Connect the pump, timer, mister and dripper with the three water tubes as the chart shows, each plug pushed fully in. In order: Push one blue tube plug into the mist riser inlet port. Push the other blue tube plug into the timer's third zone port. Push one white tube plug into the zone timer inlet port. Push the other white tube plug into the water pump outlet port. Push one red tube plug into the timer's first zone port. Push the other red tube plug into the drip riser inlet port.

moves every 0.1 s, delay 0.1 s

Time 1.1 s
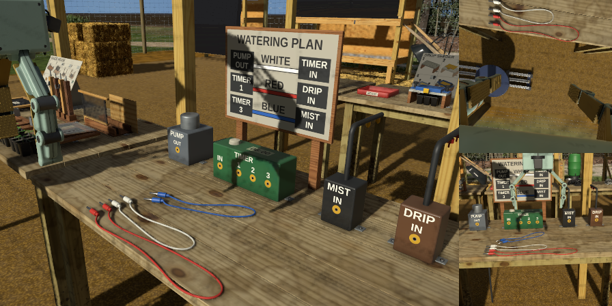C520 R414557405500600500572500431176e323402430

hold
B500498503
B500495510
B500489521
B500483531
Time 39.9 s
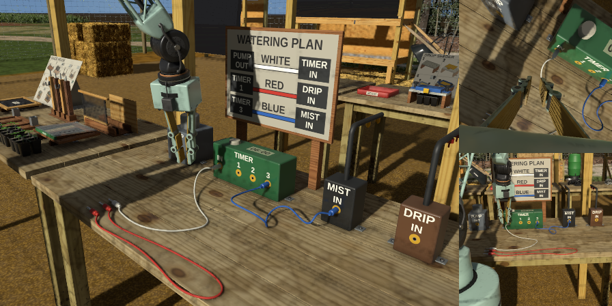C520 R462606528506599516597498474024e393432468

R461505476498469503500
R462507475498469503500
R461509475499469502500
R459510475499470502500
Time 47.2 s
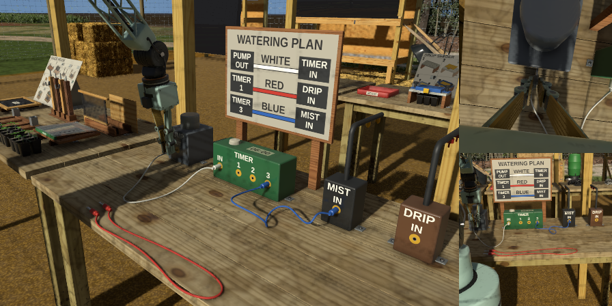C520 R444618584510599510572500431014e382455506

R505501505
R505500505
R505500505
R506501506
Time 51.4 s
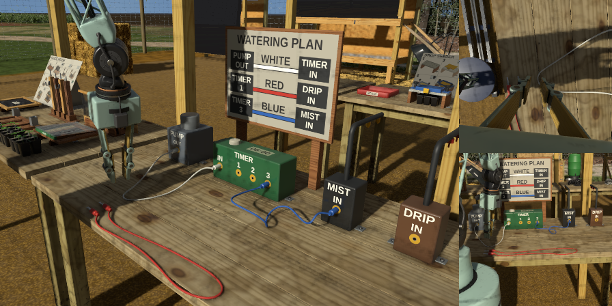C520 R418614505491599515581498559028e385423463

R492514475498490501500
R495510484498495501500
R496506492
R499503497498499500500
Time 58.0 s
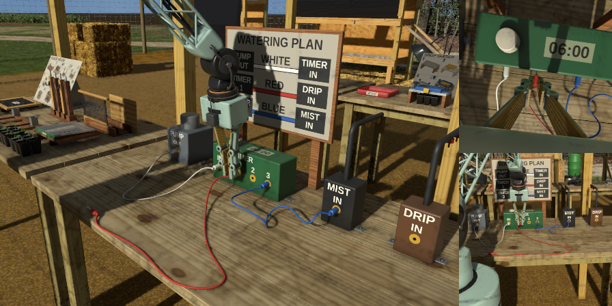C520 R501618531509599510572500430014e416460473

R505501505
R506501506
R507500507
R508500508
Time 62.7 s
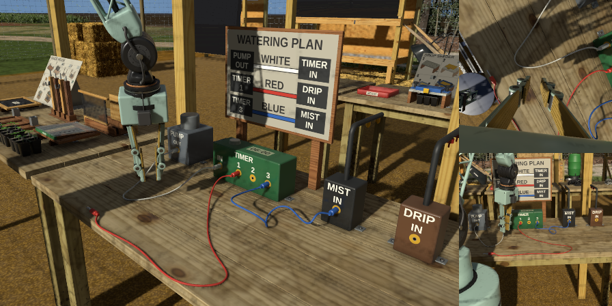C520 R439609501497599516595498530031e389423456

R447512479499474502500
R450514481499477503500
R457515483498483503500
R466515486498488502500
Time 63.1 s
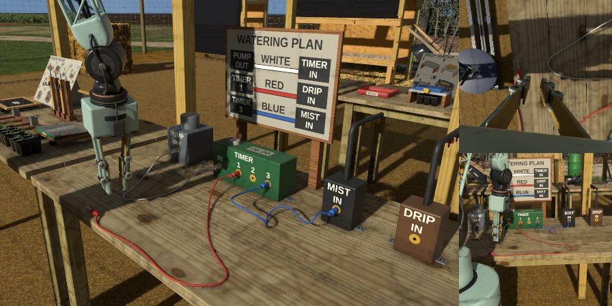C520 R417614492492599513579498562031e386421457

R477512491499492502500
R487509494500496502500
R495505498
R498501499
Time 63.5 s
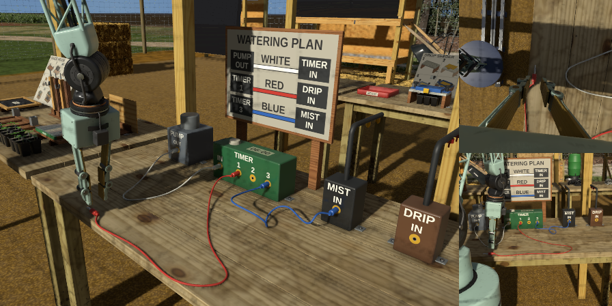C520 R408619488490599512572499569031e387423458

hold
R500500500
hold
hold
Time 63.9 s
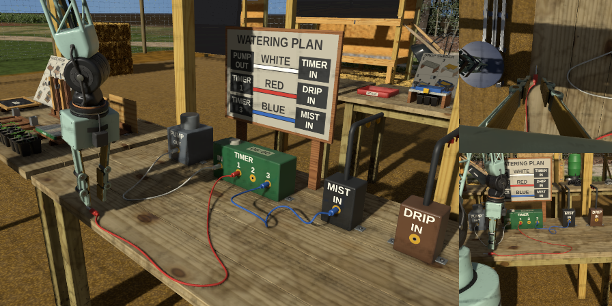C520 R408619488489599512572500569031e387423458

R500505500500499500500
R500510500
R500515500500499500500
R500517500
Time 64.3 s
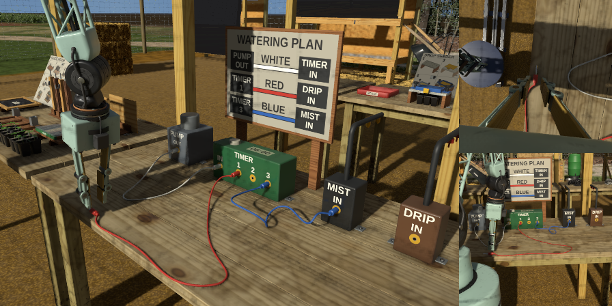C520 R408622488489599511572500570031e390426460

R501516500500499500500
R500513500
R500507500
R500504500
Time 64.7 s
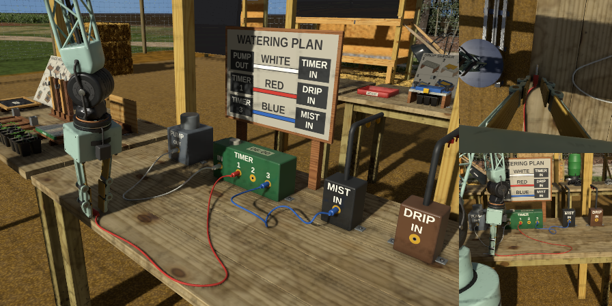C520 R408628488488599511571500571031e394430463

R500502500
hold
hold
R500500500500500500469
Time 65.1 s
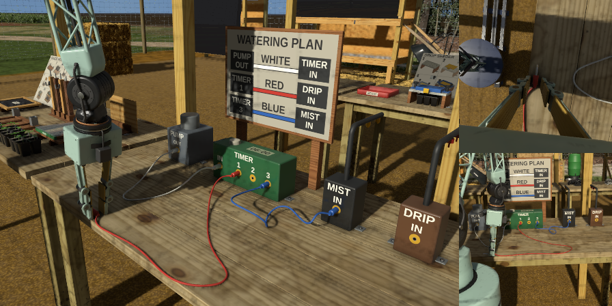C520 R408629488489599511571500571031e394431463

hold
hold
hold
hold
hold
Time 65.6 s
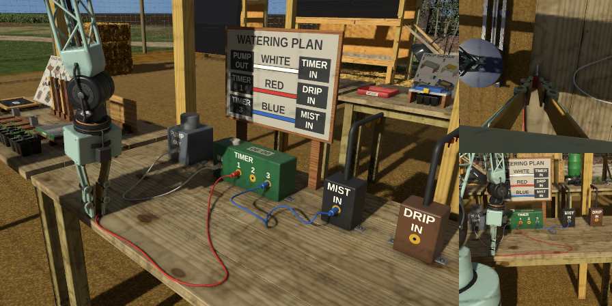C520 R408629488489599511571500571014e394431463

hold
hold
R503493502
R508487506500501499500
R519481516501505499500
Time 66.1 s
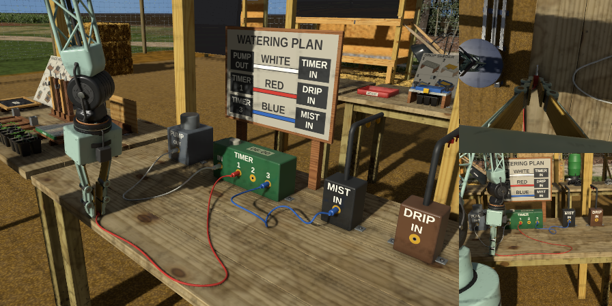C520 R409627489489599511571500570014e393429462

R532480525502509498500
R542481528503514497500
R550483529504518494500
R554486525505521492500
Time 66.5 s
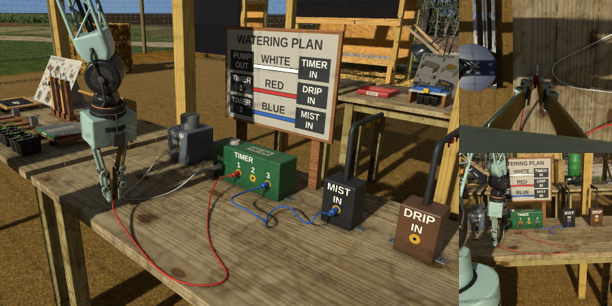C520 R424619499494599515582496558014e391427461

R555488520505522491500
R553490512504522491500
R547492506503521491500
R540494502502518492500
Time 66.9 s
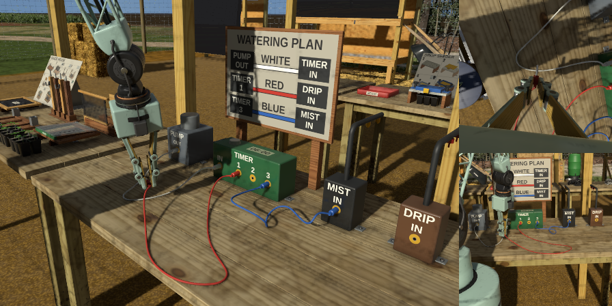C520 R447614506509598519595486529014e393427460

R529497500501514493500
R521498498500510494500
R518499497500509495500
R518499496500509496500
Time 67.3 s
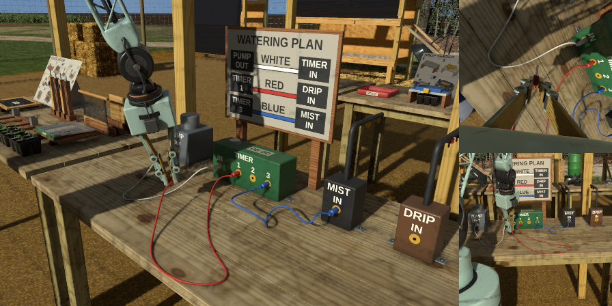C520 R459612506520596517597478510014e393428460

R518499496500509496500
R518499496500509496500
R518499495500508496500
R518498495499508497500
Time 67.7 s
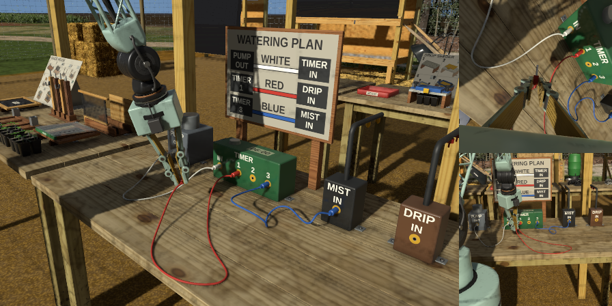C520 R466612505526595515596474497014e395429460

R517497495499508497500
R517498494499508497500
R518498494499508496500
R518498495499508496500
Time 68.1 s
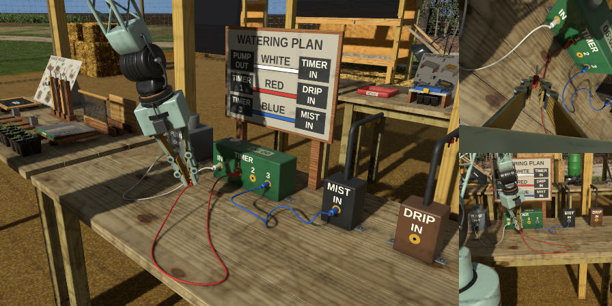C520 R473612502531594511594470486014e396431461

R521497494499509496500
R527497490499512495500
R532497487498515495500
R537497485497517494500
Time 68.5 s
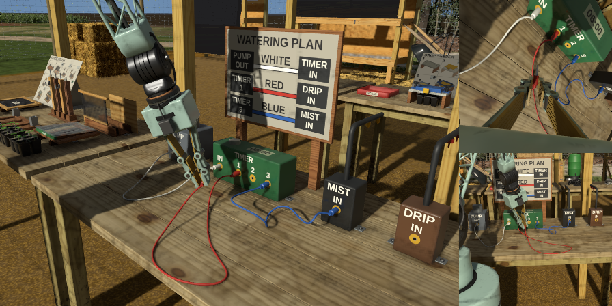C520 R483612499537593505590465472014e399433461

R544497479496519493500
R551498473496521492500
R554498470495521492500
R553498467495518493500
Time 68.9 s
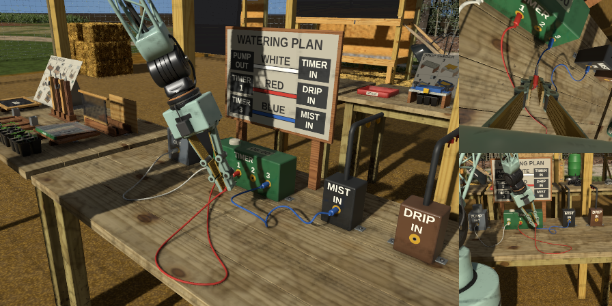C520 R503611489543590489575458449014e407441462

R552499465496513494500
R551500463497508495500
R550501462
R549501461499501497500
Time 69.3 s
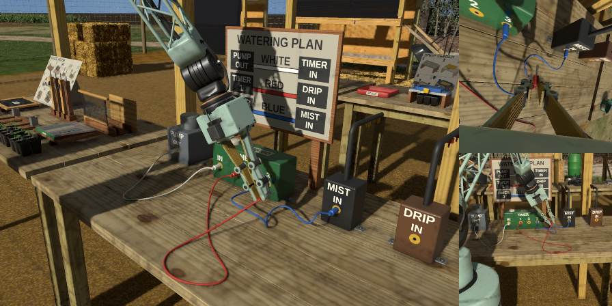C520 R525611474544587478564452439014e418450456

R548501460
R548502460
R548502459
R548503459
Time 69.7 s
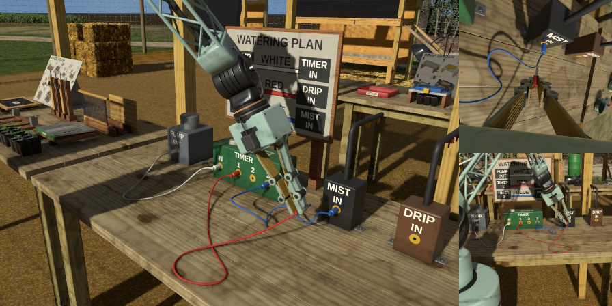C520 R546611457544587477563452439014e429458445

R548503458
R548504459
R549506460
R549508463
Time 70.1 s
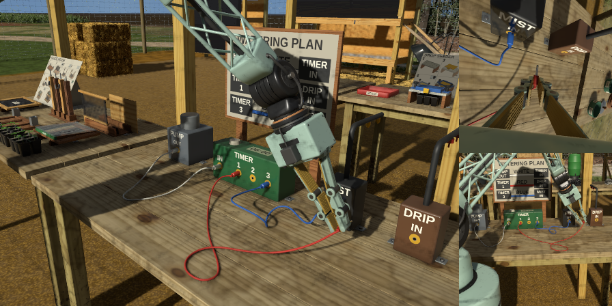C520 R564613441544587477563452439014e437467437

R549510470
R546511480
R538511495
R529509506
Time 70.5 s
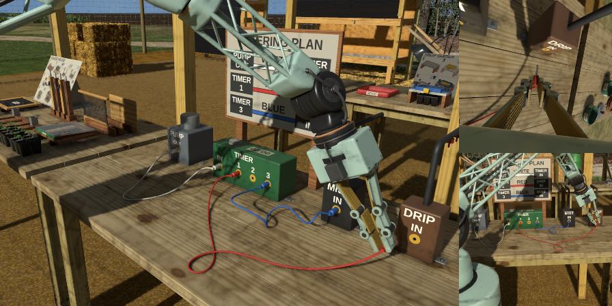C520 R586617428543587478564453439014e449488428

R518504510
R510502508
R504501505
hold
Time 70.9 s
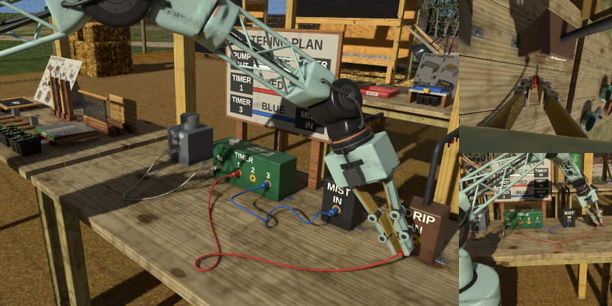C520 R593619431546586477562450439014e451494430

R500500501
hold
hold
hold
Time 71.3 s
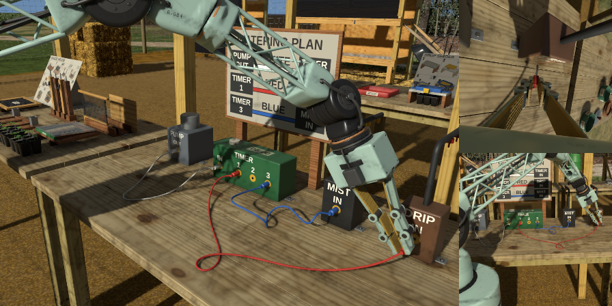C520 R593619432546586477562450440014e451493430

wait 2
R502500501
R503499503
R504500504
R504500504
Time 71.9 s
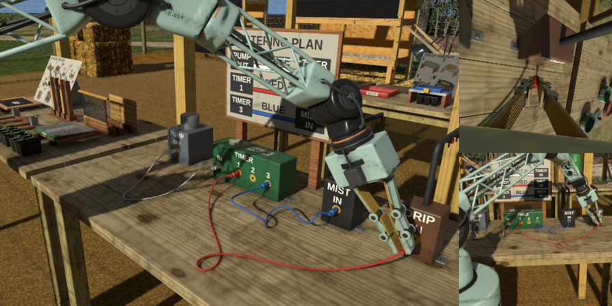C520 R594619433546586477562451440014e451495431

R504501504
R504500504
R504500504
R504500504
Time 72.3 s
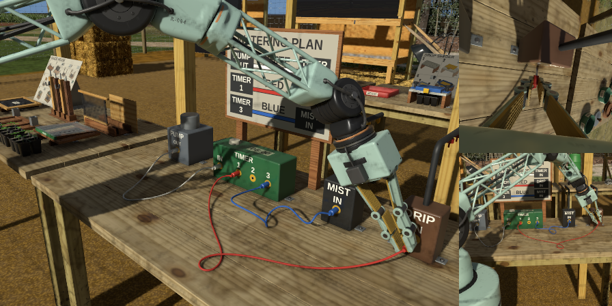C520 R596619434546586477562451440014e452498432

R504500504
R504500504
R504500504
R505500505
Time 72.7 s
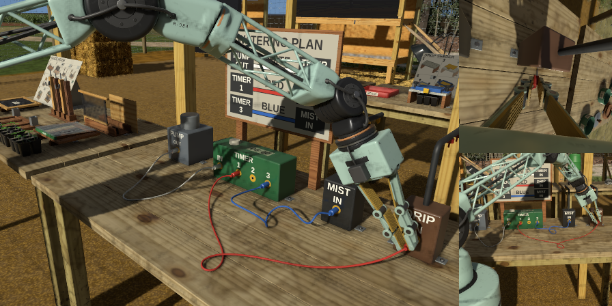C520 R597619436546586477563451440014e452500433

R506500505
R505500504
R505500505
R506500506
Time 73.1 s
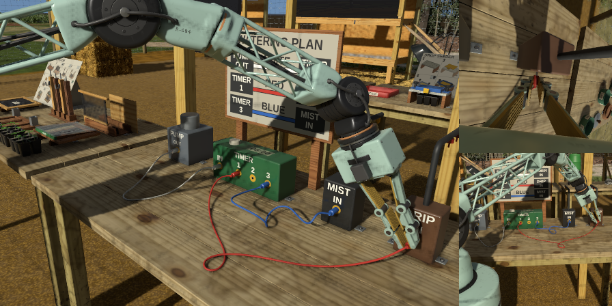C520 R598619437545586477563451440014e453503433

R507500507
R508500507
R507500506
R507500506
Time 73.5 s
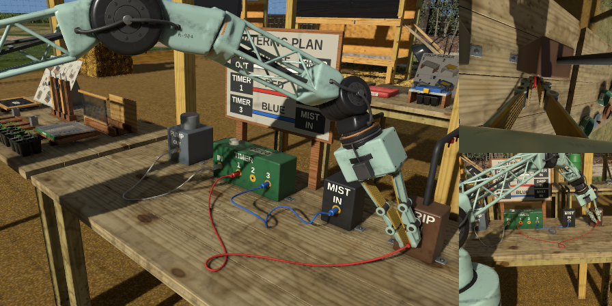C520 R600619439545586477563451439014e454506435

R505500505
hold
hold
R502500501
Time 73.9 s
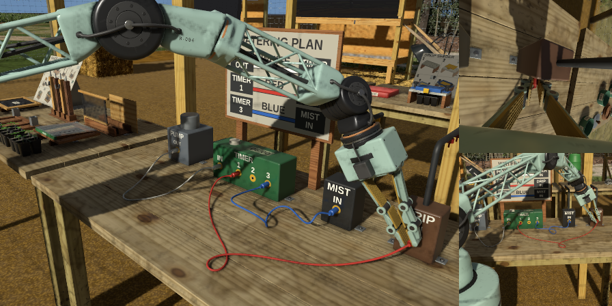C520 R600619439545586476562451440014e454507435

R500500499
R499500499
hold
hold
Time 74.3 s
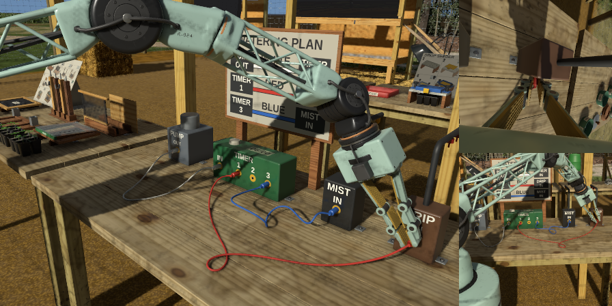C520 R600619439546586477562450440014e454505434

R500500500500500499500
hold
hold
hold
